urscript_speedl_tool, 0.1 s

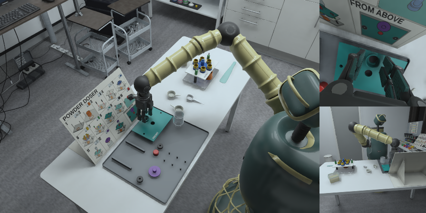R -92 1122 938, -1 100 0, 53 0 85, 48. Base. Camera 1185, -1 75 67, 100 1 0

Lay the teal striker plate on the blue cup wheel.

speedl(in_tool([-0.002, -0.002, 0.058, 0.00, 0.00, 0.00]), a=5)
rq_move(146)
set_base([0.000, 0.000, 0.00])
